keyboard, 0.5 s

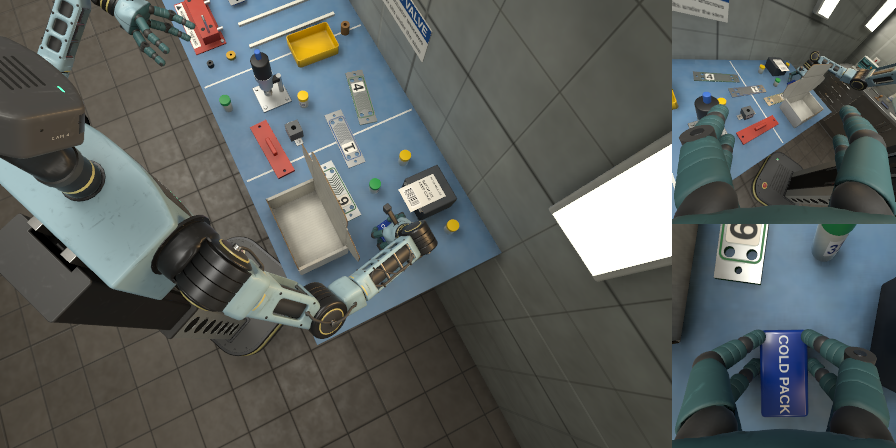R 148 1157 314, -24 91 34, 82 0 58, 35, tips 19 -26 130, 19 25 130, -19 33 131, -19 -33 131. L -380 810 679, 82 42 -40, -20 -43 -88, 112, tips 19 66 131, 19 -66 131, -19 -66 131, -19 66 131. Base. Camera 1180, 0 96 28, 100 0 0

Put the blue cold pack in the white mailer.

R> d2 r28 s2 x15
